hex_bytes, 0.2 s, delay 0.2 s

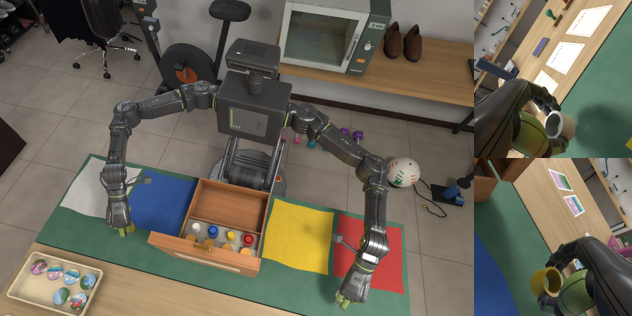R -392 1022 352, -16 98 -8, 20 -5 -98, 37, tips 15 20 124, 24 72 125, 7 72 125, -10 42 57, -22 42 51. L 370 1036 124, 8 98 -20, 55 12 83, 36, tips 15 -20 125, 24 -70 125, 6 -72 126, -10 -42 57, -22 -42 51. Base. Camera 1864, 1 84 54, 100 -1 0

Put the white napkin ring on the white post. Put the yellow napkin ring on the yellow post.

9D18567477E9803775C4B8008008008008008008008008008008008008008008008A482C79C804803816C6C8067F37FA800800800800800800800800800800800800800800800
